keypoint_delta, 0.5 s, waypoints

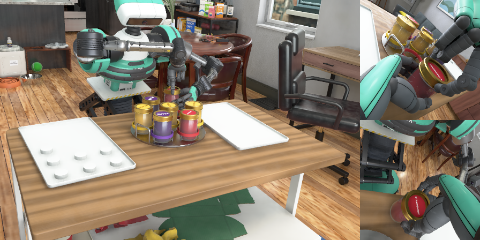R -7 474 1530, 1 100 1, -7 -1 100, 65, tips 14 7 124, 24 87 125, 6 87 125, -10 43 56, -22 42 51. L -4 526 1533, -91 26 -32, -33 1 94, 59, tips 15 -11 124, 21 -85 126, 4 -86 125, -13 -85 122, -28 -81 109. Base. Camera 580, 2 37 93, 100 -6 0

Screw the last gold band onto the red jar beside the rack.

R499501502434500543567500445t502515499i499493500m500491499r500500500l500500500 L500502501505500485495501514t500460489i499523497m500514498r500506500l500500500 B500500500
